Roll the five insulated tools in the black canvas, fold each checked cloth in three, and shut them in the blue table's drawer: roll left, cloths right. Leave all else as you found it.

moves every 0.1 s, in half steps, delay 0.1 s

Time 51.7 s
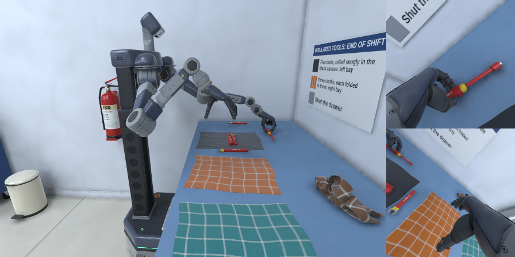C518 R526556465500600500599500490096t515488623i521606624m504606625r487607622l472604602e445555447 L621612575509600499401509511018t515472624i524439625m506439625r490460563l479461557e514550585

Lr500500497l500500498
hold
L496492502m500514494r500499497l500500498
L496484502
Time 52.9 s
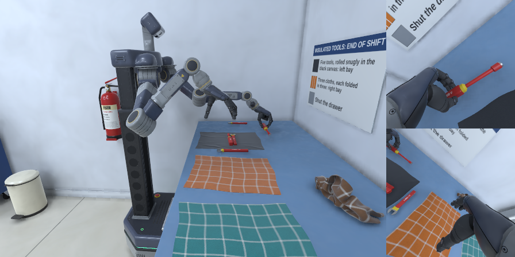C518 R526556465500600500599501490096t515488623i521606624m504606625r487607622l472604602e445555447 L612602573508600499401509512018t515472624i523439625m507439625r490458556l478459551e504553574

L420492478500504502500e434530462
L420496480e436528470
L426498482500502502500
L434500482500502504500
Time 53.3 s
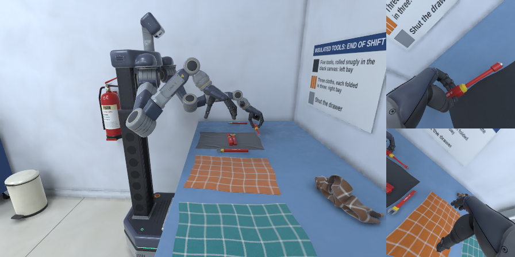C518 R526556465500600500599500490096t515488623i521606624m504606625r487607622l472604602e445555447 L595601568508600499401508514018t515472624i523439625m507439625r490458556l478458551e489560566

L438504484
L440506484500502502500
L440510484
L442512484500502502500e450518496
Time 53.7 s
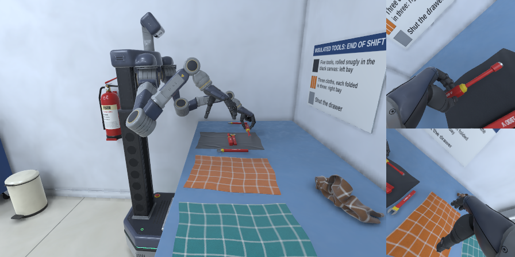C518 R526556465500600500599501490096t515488623i521606624m504606625r487607622l472604602e445555447 L581601564507600499401507515018t515472624i523439625m507439625r490458556l478458551e477565564

L448512486
L458512490500502502500
L470510494
L480506496
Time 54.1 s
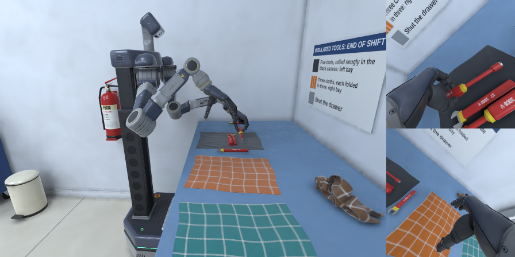C518 R526556465500600500599500490096t515488623i521606624m504606625r487607622l472604602e445555447 L570604561506600499402506516018t515472624i523439625m507439625r490458556l478458551e466570564

L490502498
hold
L498498502
hold
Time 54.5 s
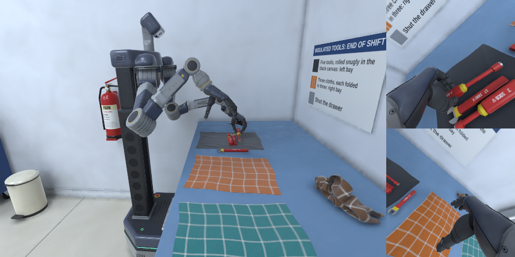C518 R526556465500600500599500490096t515488623i521606624m504606625r487607622l472604602e445555447 L568605560505600499402505517018t515472624i523439625m507439625r490458556l478458551e464571565

L498498502
L498506504
L496516504
L496520506
L496518506
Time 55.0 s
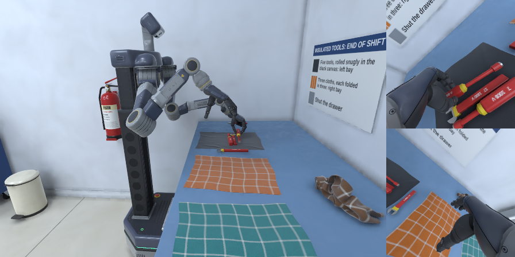C518 R526556465500600500599500490096t515488623i521606624m504606625r487607622l472604602e445555447 L568608561505600499402505517018t515472624i523439625m507439625r490458556l478458551e464571565

hold
L498502502
hold
hold
hold
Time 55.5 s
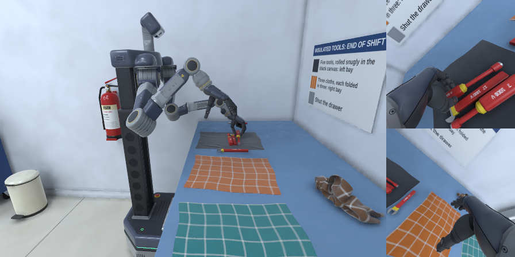C518 R526556465500600500599500490096t515488623i521606624m504606625r487607622l472604602e445555447 L567610561505600499402505517018t515472624i523439625m507439625r490458556l478458551e463573566

hold
L500498500
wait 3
Lt502484495i499508497m499508497
Lt499500500i500501500m500501500
Lt500501500i500498500m500499500
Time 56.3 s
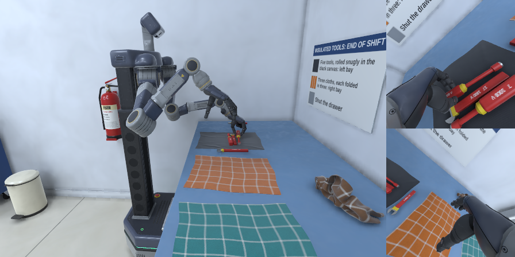C518 R526556465500600500599500490096t515488623i521606624m504606625r487607622l472604602e445555447 L568610561505600499402505517019t515472624i523438625m506438625r490458556l478458551e463573566

Lt500502500i500497500m500497500
Lt500502500i500496500m500496500
Lt500504500i500494500m500494500r500501502l500501501
Lt500502500r500503503l501502505
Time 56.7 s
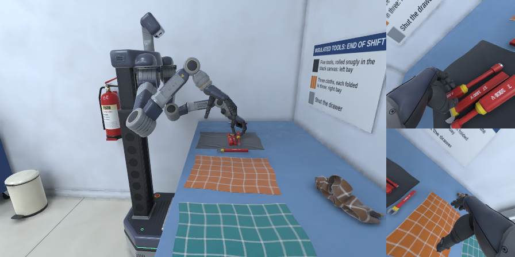C518 R526556465500600500599500490096t515488623i521606624m504606625r487607622l472604602e445555447 L568610561505600499402505517025t515475624i523435626m506435625r490458556l478458551e463572566

Lr500501506l500501504
Lr500500504
Lt500499500r500501503l501501504
Lr500500502l501501504
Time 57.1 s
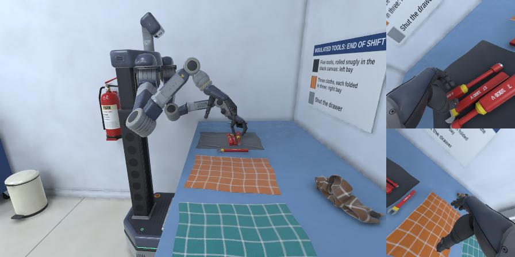C518 R526556465500600500599500490096t515488623i521606624m504606625r487607622l472604602e445555447 L568610561505600499402505517032t515477624i523430626m506431626r490460561l478460555e463572566

Lr500500502
Lr500500502l500500502
Lr500500502
hold
hold
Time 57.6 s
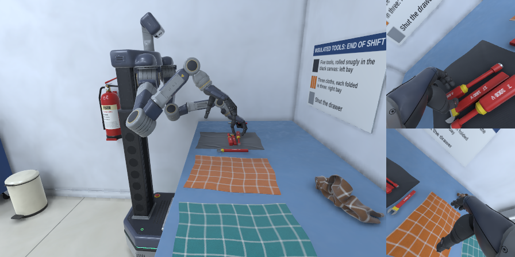C518 R526556465500600500599500490096t515488623i521606624m504606625r487607622l472604602e445555447 L568610561505600499402505517031t515476624i523430626m506430626r490460565l479461560e463572566

Ri501500500r500492501l500499501
Ri502500500m501500500r500462496l502480507
Rm502500500r502438471l505448498
Ri502500500m502500500r503449450l507439471
Rr503477453l505462452
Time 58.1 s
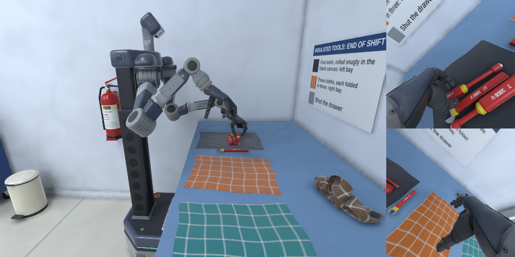C518 R526556465500600500599500490096t515488623i523605624m505606625r488551603l475562606e445555447 L568610561505600499402505517031t515476624i523430626m506430626r490460565l479461560e463572566

Rl502489465
Rr500500492l500501484
hold
Rt500501500m500499500r500500499 L498496502
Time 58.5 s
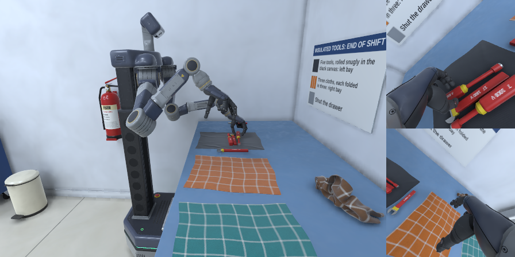C518 R526556465500600500599500490096t515488623i524605624m506606625r490540567l479539561e445555447 L568610561505600499402505517031t515476624i523430626m506430626r490460565l479461560e463572566

R498502506500496500500l500500499 L498490502
R500504508500494500500t500502501i500497501 L500482502t500501500i500499500m500499500
R502508510500492500500i500498501m500498500 L500476504
R504512514500488500500t500505501i500497501m500499500 L498470504m500499500e506486486
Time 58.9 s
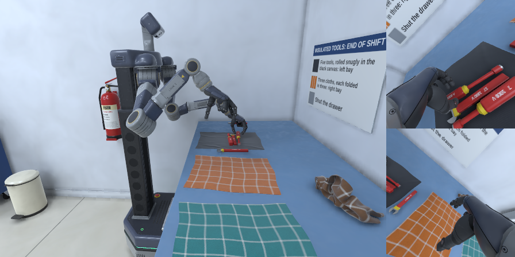C518 R526557466500600500600501493096t515489623i524604625m506605625r490540566l478539560e445556447 L568607561505600499402506517032t515477624i523430626m507430626r490460565l479461560e463572566

R506516518500484498500t500509502i500496501m500497500r500500499l501500499 L498466506
R506518520498482498500t500504500i500497500m500497500r499500500l501500500 L500470506500496500500t500501500i500499500m500499500
R506520520498480500500t500501500i500497500m500495500 L500476510500488502500
R510522524500476500500t500501499i500497499m500495500 L502482518500480502500i500499500m500499500
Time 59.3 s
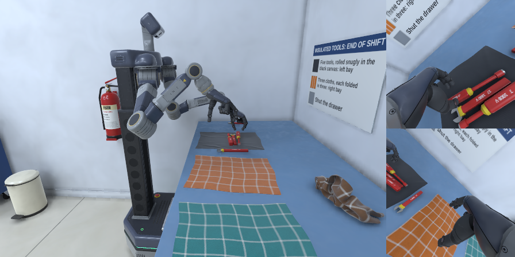C518 R528561469500600500600500505089t515496625i524599626m506602625r490540566l479539560e445558449 L568601562505600499401505514034t515477624i523429626m507429626r490460565l479461560e465569563

R510524526500472500500t500502500i500497500m500495500 L504484526500472502500
R510524528500472500500t500504500i500496500m500495500 L504486536500468502500t500501500i500499500m500499500
R512526530500472500500t500506501m500497500r501500499l500500499 L506488548500468502500
R512528532500470500500t500514501i499493501m500494500r501500497l500500498 L508488558500468502500t501502500i500499500m500499500e516484490
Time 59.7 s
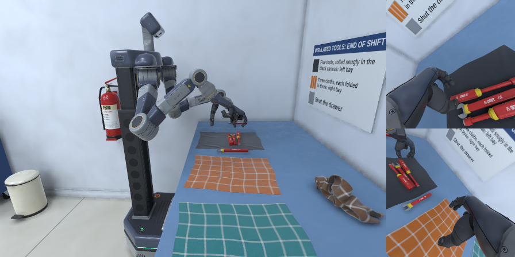C518 R531566475500600500597501526081t515499624i524595626m506595625r490540566l479539560e446561451 L569598568504600500400504493035t514478624i523428626m507428626r490460565l479461560e466567561

R512528532500470498500t500501500i500499500m500499500r500501500l500501500 L508488562500468502500
R514528532500472498500t500507500i500496500m500495500r500501500l500500499 L508490568500466502500t500501500i500499500
R514530534500472500500t500498499i500500499m500497500r500500502l500500501e514504504 L510490572500466502500
R514532534500472500500t500501499i500497499m500495500e514502504 L510492572500468500500t500501500m500499500
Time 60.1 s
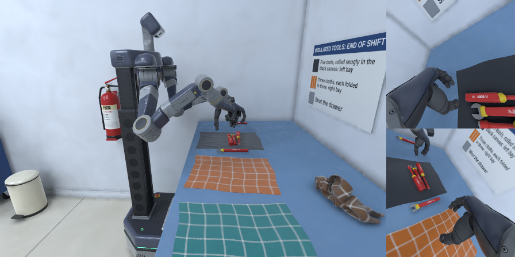C518 R534573482500600500588500547068t515507625i524590626m506591625r490541565l478539559e449564453 L571596582502600500405502468038t515479624i523427626m507427626r490460565l479461560e470564560

R514530532500472500500i500499500m500499500 L510494572500468500500
R512530534500472500500t500510500i500495501m500494500r500500498l501500499 L508494572500468502500i500499500
R512532532500472498500t500503500i500497500m500498500r500500499l501500500 L508496568498468502500
R512532530500470498500t500510500i500493500m500494500r500500498l500500499 L508498564498468502500e538484506
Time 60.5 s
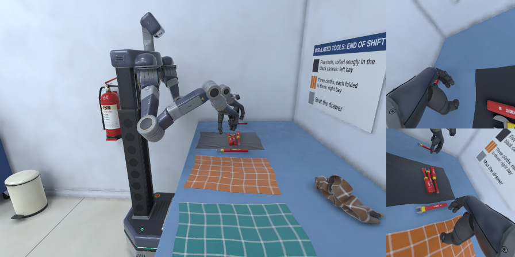C518 R538581488500600500576500565060t515511624i523587626m506586625r490540565l479539559e453564454 L574594597501600500416501446039t515480624i524426626m507426626r490460565l479461560e477562561

R512532530500470500500t500499500i500499500m500497500r500500501l500500501 L506500560500468500500e536484506
R512530530500470500500t500501500i500499500m500499500 L506504558502468500500
R510530530500470500500t500506499i500496499m500496499r500500499l500500499 L506506558500468500500
R510532528500470500500t500502500i500498500m500497500r499500500l501500500 L506510558500466500500
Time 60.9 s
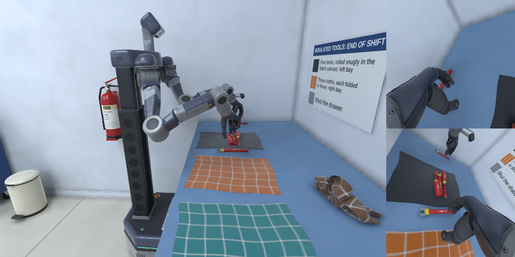C518 R541588495500600500559500581054t515514624i523583626m506583625r490540566l479539560e458565456 L576595610500600500432500427039t515480624i524426626m507426626r490460565l479461560e485559562

R512534528500470500500m500499500r500500501l500500501 L504514558500466500500
R512534528500470500500t500508499i500495500m500496500r500501500l500500499 L504516558500468500500
R512534528500470500500t500502500i500497500m500497500r500500501l500500501 L506518558500468500500
R510534528500470498500t500502500i500495500m500495500l500500501 L506522558500468500500
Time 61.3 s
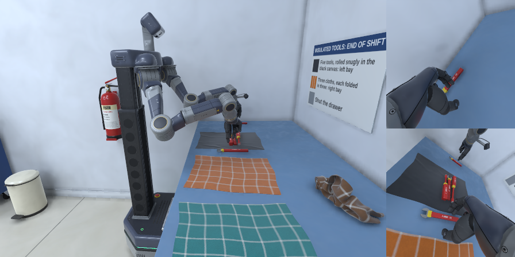C518 R544596500499600500539500592043t515520624i523578625m506578625r490540566l479539559e464565458 L577598623500600500453500412039t515480624i524426626m507426626r490460565l479461560e492559567

R510534528500470498500t500501500i500498500m500499500r500500501l500500501 L504524558500468500500e536494530
R510532528500472500500t501510498i500494499m500496499r500500498l500500498 L502524554502470500500e534494528
R508528524500476500500t500501500i500499500m500499500r500500499l500500499 L502522548502474498500
R506522516500482500500t500506499i500495499m500495499r500500498l501500499 L502518538500480498500
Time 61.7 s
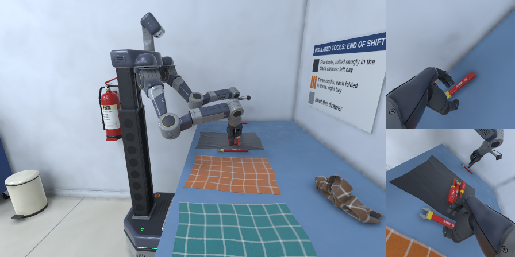C518 R546603506500600500518500598033t516525623i523573625m506574625r490540565l478539559e471564461 L579604635500600500475500403039t515480624i524426626m507426626r490460565l479461560e500558573

R504514512500488500500t499497501i500498500m501498500r500500501l501500501e518490504 L500512526500486500500
R500508508500492500500t500504500i500497500m500498500r500500501l501500500 L500506516500492500500
Rt501512497i499494499m500495499r500501498l500501498
Rt500497501i500500501m500500501r500500501l500500501 L498498502
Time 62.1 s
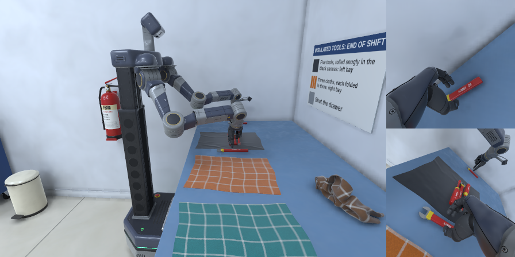C518 R547607508500600500509500600029t515527624i523570625m506571624r490540566l479539559e475563462 L579607640500600500484500401039t515480624i524426626m507426626r490460565l479461560e504557577

Rr500500501l500500501
Ri501503501
hold
hold
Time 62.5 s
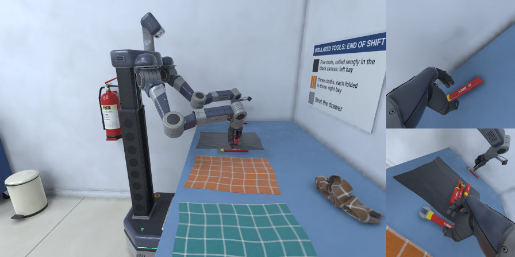C518 R547607508500600500509500600034t515523625i524571626m506571625r490540566l479539559e475563462 L579606640500600500484500401039t515480624i524426626m507426626r490460565l479461560e504557578

R498498502
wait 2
R498506502m500499500 L498508502t500499500i500501499
R498516500t500501500i500499500 L498518502m500501499
R498522500 L498522504t500495500i500503500m500503499l500500499
R498522500t500502500i500498500 L498522504t500498500m500502500l501500500
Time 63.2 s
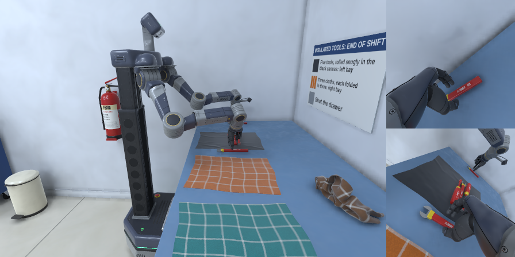C518 R547609508499600500509500600033t515523625i524571626m506570625r490540566l479539559e475564463 L580609640500600500483500401038t515479624i523427625m507427625r490460565l479461560e504558578

R498520500m500499500 L498522504t500495499m500503499l500500499
R496520500 L498520502t500501500m500500501l500500501
L498512502
R498502500 Lm500499501
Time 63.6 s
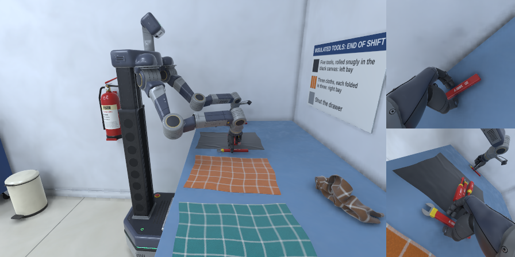C518 R547614508499600500509500600030t515525625i524569626m506570625r490540566l479539559e474565464 L580614640500600500483500401032t515476624i523429625m507429625r490460566l479461560e503560580

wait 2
Rt500505500i500495500m500496500 Lt500496500i500504500m500505499l500500499
Ri500494500m500495500 Li500505500m500506499
Rt500506500i500494500m500495500 Lt500496500i500505500m500506500
Rt500505500i500494500m500495500 Lt500496500i500505500m500505500
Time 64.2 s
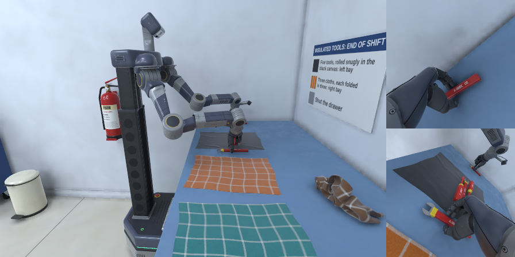C518 R547614508500600500509500600022t515528625i524565626m506566625r490540566l479539559e474566464 L580614640500600500484500401027t515475624i523432625m507433625r490460566l478461559e503560580

Rt500505500i500493500m500495500 Li500505500m500505500
Rt500500499i500499500m500495500 Lt500497500i500505500m500505500
Rt500508498i499495498m500497499 Lt500496500i500505500m500505500
Rt502521493i498490496m500493496r500500497l500500498 Lt500501500i500505500m500501500
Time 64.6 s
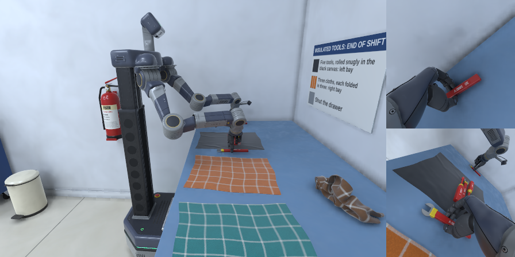C518 R547614508500600500509500600016t515530625i524561627m506561626r490540566l479539559e474566464 L580614640500600500484500401018t515471624i524438626m507439625r490460566l478461559e503560580

Rt503531487i497485494m499489493 Lt500494499i500503499m499503499
Rt504532486i497484494m499487493r500500497l501500497 Lt501482494i499507497m499508496r500499498l501499498
Rr500500497 Lt503471489i498512495m499513494r500500497
R498498502i497483494m499486494r500500497l501501498 Lt504470488i497514494m499514493r500500497l501499497
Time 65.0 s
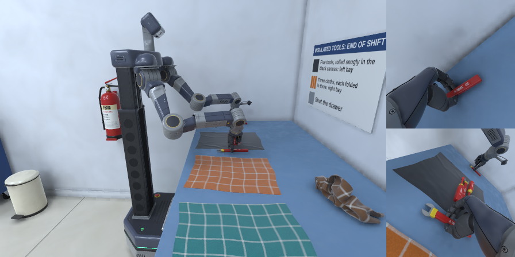C518 R547614508500600500509500600013t515533624i524560626m506561625r490540563l479539557e474566464 L580614640500600500484500401015t515470624i524441625m506440625r490460565l479461559e503560580

Rr500500497l500500498 Lt503470488i497515494m499515493r500500497
Lr500500497l500500498
Ri497483493r500501497l500500498 Lr500500497l500500498
Lr500500497l500500498
